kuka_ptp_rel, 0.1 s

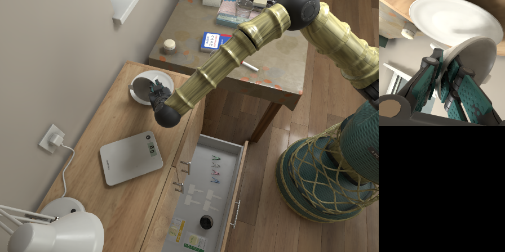R joints 133 26 12 77 -90 -87 -61, 843 -614 785, -12 -87 -48, 99 -11 -6, 9. Torso joints 378. Camera 974 -56 1518, -21 -41 -89, -89 46 0

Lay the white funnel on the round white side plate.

GRIP(0.2)
